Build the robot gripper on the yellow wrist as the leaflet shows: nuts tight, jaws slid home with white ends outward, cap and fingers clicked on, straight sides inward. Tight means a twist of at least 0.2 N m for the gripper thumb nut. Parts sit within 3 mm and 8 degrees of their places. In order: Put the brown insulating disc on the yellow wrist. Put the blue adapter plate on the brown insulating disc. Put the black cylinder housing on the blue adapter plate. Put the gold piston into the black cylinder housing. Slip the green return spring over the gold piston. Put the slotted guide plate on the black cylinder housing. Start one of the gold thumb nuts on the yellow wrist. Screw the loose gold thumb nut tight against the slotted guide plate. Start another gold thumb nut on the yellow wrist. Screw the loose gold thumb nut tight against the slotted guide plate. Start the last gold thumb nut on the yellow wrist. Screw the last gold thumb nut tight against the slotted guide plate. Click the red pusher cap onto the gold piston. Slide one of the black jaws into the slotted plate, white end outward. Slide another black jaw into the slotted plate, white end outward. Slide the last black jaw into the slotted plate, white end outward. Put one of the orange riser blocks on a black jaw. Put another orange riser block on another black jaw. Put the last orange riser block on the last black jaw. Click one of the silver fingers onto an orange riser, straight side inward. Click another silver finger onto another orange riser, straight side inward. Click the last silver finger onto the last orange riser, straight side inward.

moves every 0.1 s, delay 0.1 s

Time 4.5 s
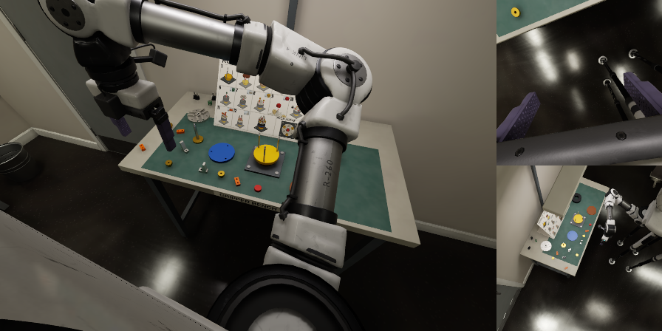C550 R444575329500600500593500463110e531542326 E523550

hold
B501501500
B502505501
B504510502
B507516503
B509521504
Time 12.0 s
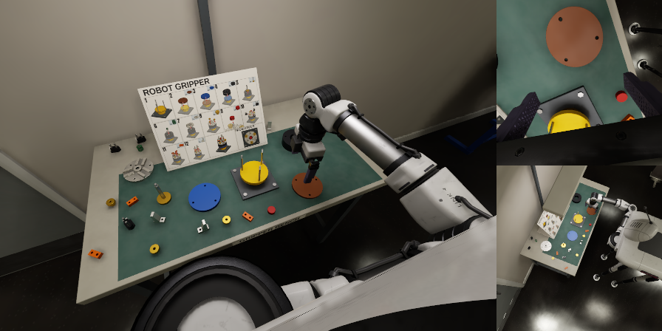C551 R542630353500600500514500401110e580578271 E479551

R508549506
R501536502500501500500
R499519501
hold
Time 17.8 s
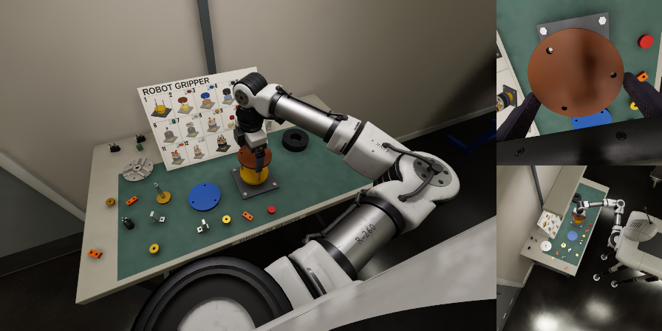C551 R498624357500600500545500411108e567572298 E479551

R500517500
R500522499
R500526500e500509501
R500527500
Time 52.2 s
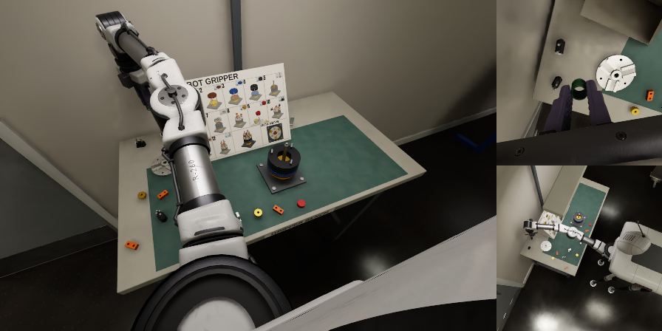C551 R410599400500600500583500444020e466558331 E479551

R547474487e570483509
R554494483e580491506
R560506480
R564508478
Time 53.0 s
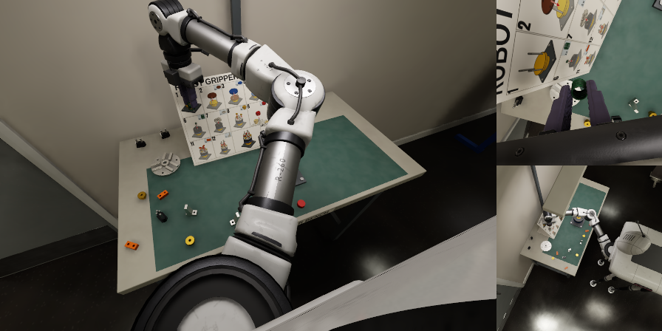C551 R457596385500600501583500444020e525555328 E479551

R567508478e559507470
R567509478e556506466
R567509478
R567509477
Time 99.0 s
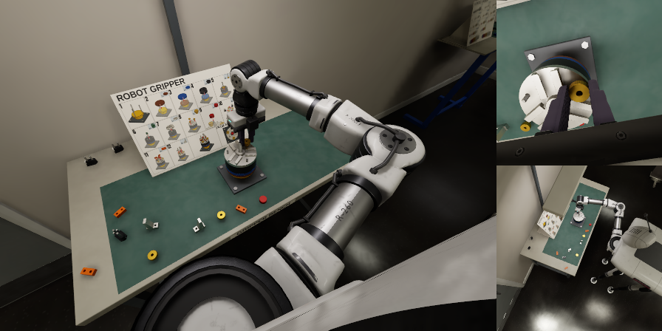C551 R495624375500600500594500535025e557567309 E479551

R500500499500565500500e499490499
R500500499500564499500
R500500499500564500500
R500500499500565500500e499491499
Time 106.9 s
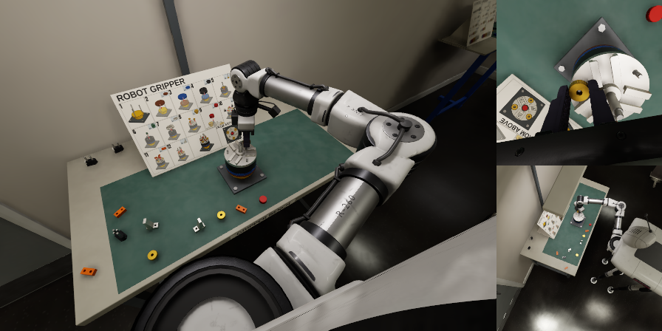C551 R495624375500600500501500400025e557561309 E479551

R500500499500520500500e499494499
R501500499500517499500
hold
hold
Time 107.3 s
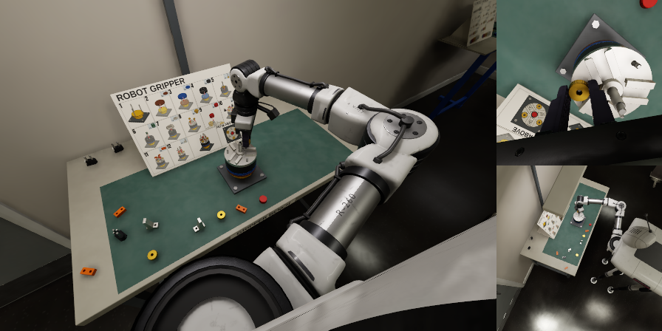C551 R495623375500600500483500401025e556558309 E479551

R500500499
hold
R500500499500501500510
R500500499500501500508
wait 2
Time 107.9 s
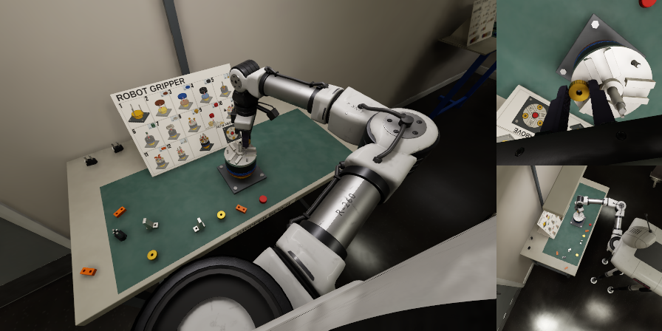C551 R495623375500600500482500402035e556558309 E479551

hold
hold
R500493501
R500481500
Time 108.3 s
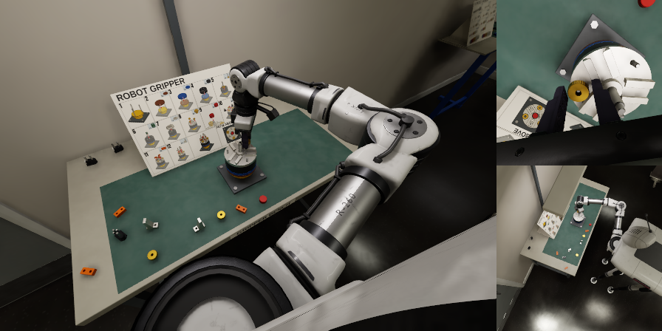C551 R495623375500600500482500402033e556558308 E479551

R499465500
R499451498500498500500e496477496
R491454489500489500500e498479494
R479472474500474500500e501488494
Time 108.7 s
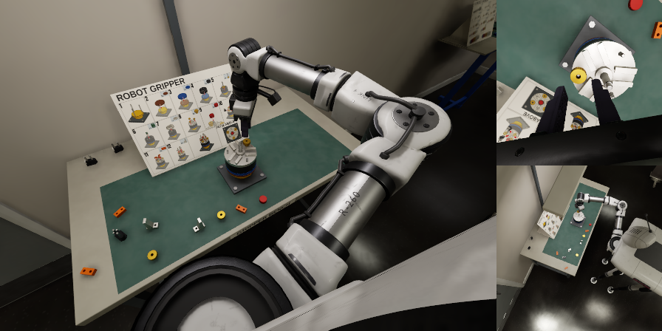C551 R494606373500600501487501401033e555551307 E479551

R468496461499461500513e503501497
R464512455499454500500e504510500
R463521452499453500500e502515504
R462524452499453501500e500517507
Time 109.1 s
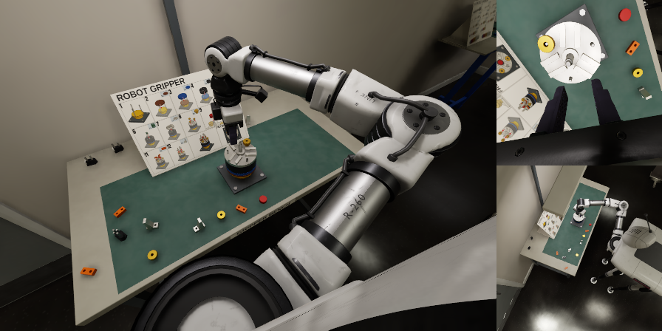C551 R481608356501600500545500410041e557553306 E479551

R461524452499453501500e494517512
R462524452499452500500e491517515
R462524452500453500500e486516518
R462523452500453500500e482516521
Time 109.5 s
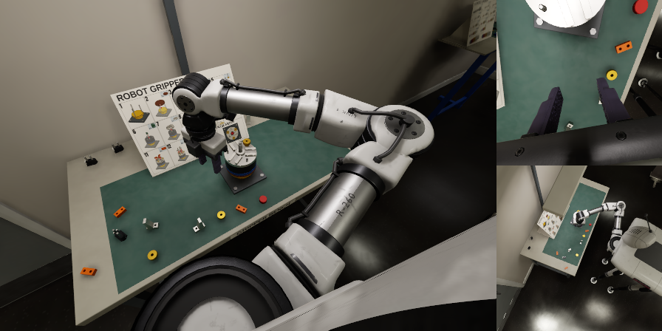C551 R466618336500600500590500457046e553560312 E479551

R462523452499453500500e478516524
R463523452499453500500e472515526
R463523453499453501500e465515527
R462523453500453501500e459514528
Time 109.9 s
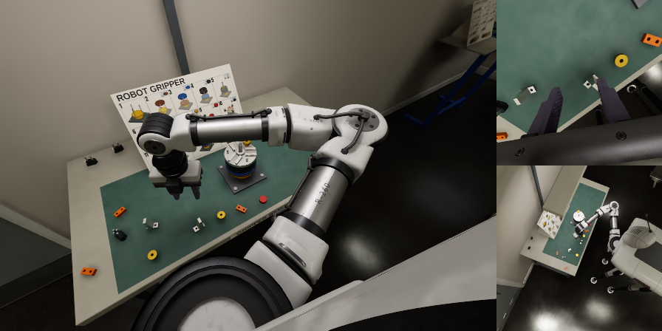C551 R452628317500600500598500522046e542566322 E479551

R462523452500453500500e450513529
R463523452500453500500e443513527
R465522455499456500500e443513524
R469523459499461501500
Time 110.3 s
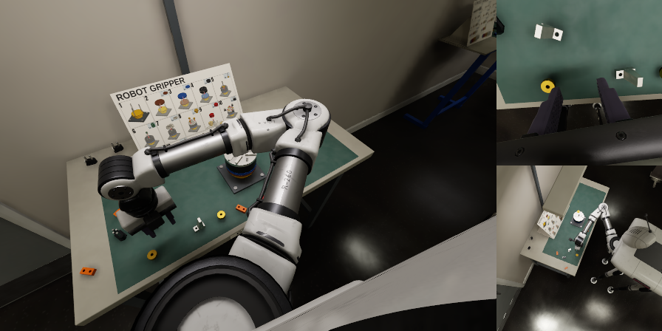C551 R437637297501600500564500576046e520570333 E479551

R477524470500471501500
R487525483500484500500
R495520494500494500500
R499510498
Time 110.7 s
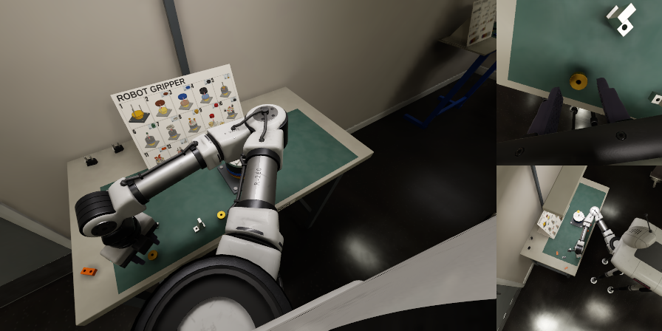C551 R431647289501600500541500591046e507577336 E479551

hold
hold
R500500500500500500500
R500502500
R500509501
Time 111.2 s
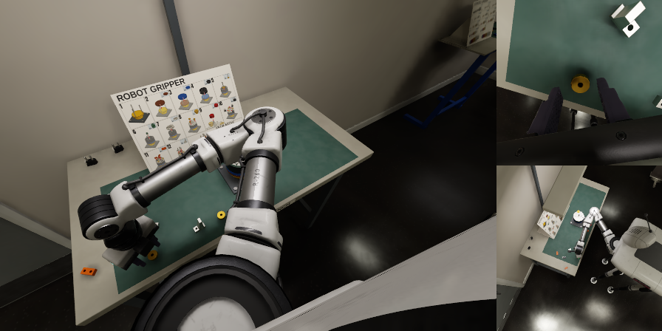C551 R431647289500600500540500591046e507577336 E479551

R501515501
R501514501
R501509500
hold
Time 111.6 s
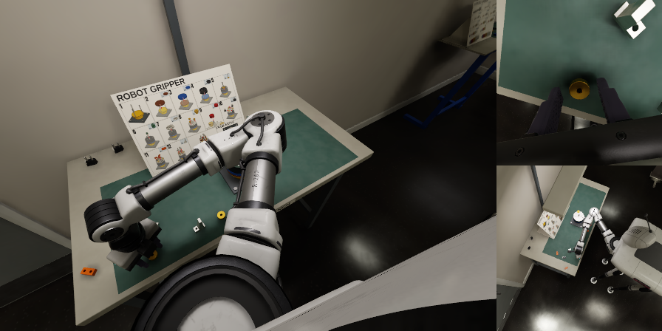C551 R431652289500600500540500591046e507580336 E479551

R500501500
hold
R500500500500500500460
R500500500500500500460
R500500500500500500460
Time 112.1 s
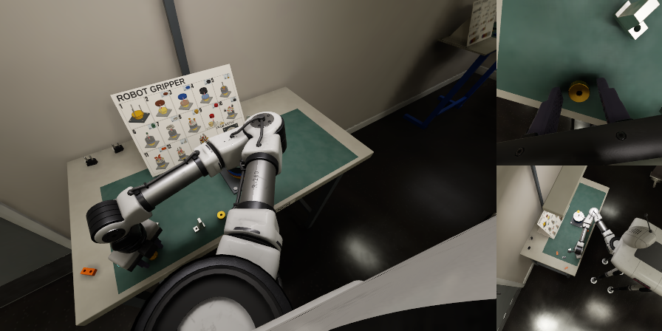C551 R431653289500600500541500591046e507580336 E479551

R500500500500500500460
R500500500500500500473
hold
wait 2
R500488500e501489501
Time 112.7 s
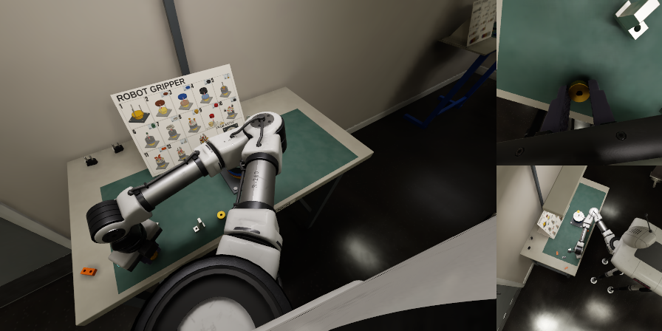C551 R431653289500600500541500591025e507580336 E479551

R502474502500498500500
R509462510500489500500
R518458519500478500500
R529466530500466500500
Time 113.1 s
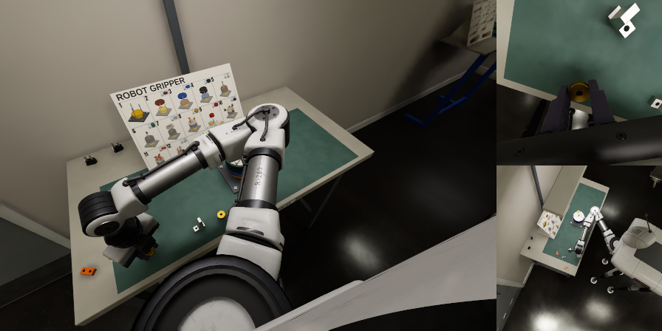C551 R433641292500600500531500595025e515571334 E479551

R537478537500457500500
R542485541500452500500
R542486542501451499500e557498470
R542486542501451499500e551496468
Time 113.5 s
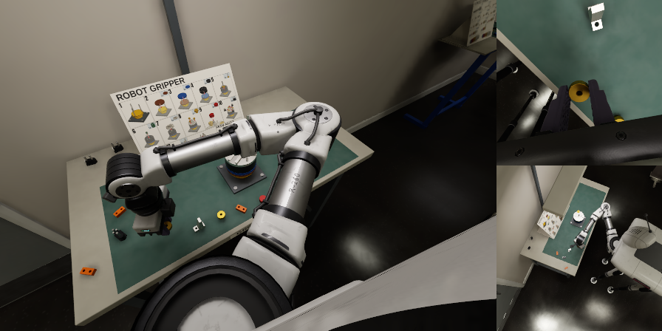C551 R448632306499600499473500596025e539569324 E479551

R542486542501451499500
R542486542500450499500
R542486541500450500500
R542486542500450500500e527504473
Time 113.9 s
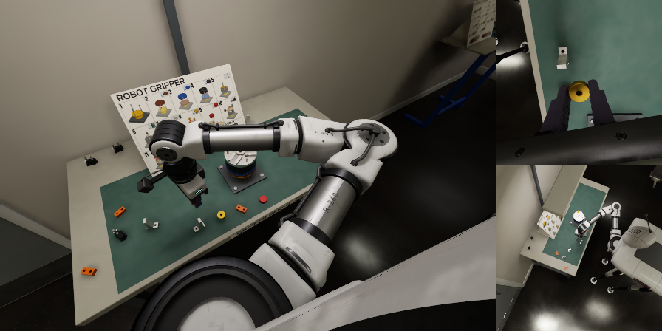C551 R464626324500600499418500557025e556571312 E479551

R543486543501449500500e523502475
R543485543501448499500
R544485543501448499500
R541486540500452499500
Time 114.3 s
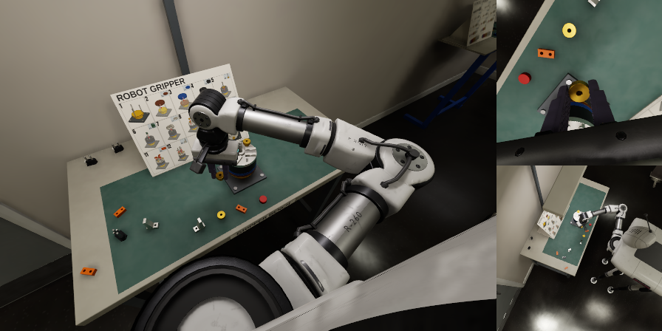C551 R481620341500600500400500491025e564573303 E479551

R537488536500457500500e507501491
R527494528501466500500
R519502519501477500500
R509506509500488499500
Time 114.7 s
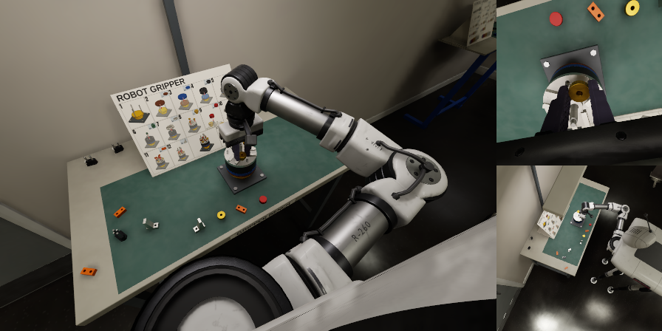C551 R494617355500600500420500441025e566574301 E479551

R503504504500495499500
hold
R500499500
hold
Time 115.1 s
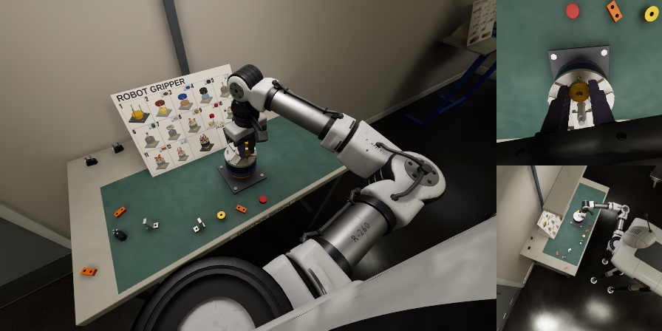C551 R496618356501600500424500435025e565575301 E479551

hold
hold
R500503499500500501500
R500506499
R500508499
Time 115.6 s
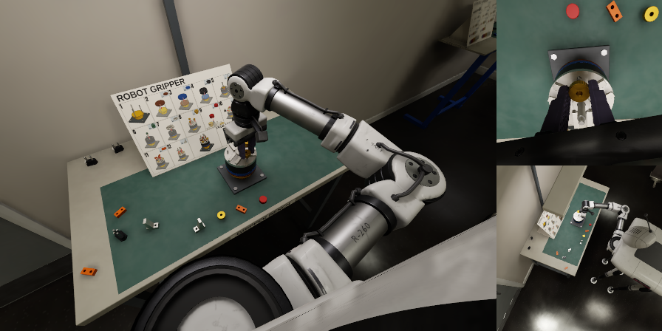C551 R496619356500600500424500435025e566576300 E479551

R500507500
R500507500
R500507500
R500507500
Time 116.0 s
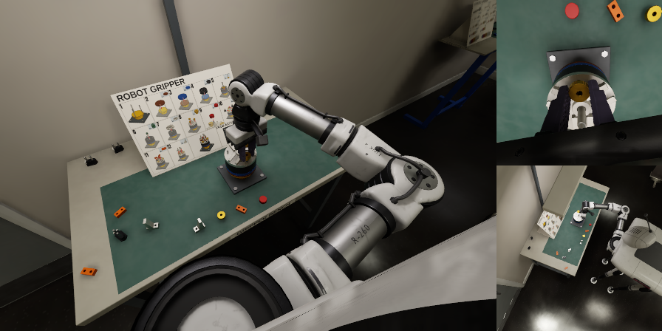C551 R496622356500600500424500435025e566577300 E479551

R500505500
hold
hold
R499502500500525500500e501497500
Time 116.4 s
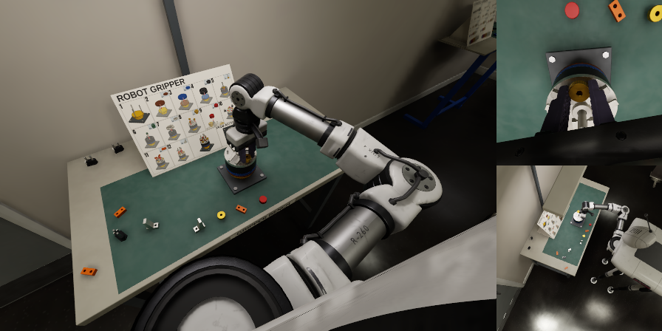C551 R496623356500600500424500435025e566578300 E479551

R499502500500549500500
R499502500500563500500e500496500
R500502500499564500500
R500502500500564500500
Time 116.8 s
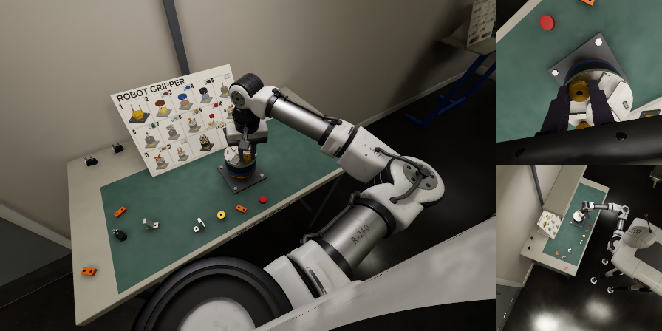C551 R496623356500600500400500505025e566577300 E479551

R500502500500564500500
R500502500500564500500e500489499
R500502500499564500500
R500502500499564500500e500489499
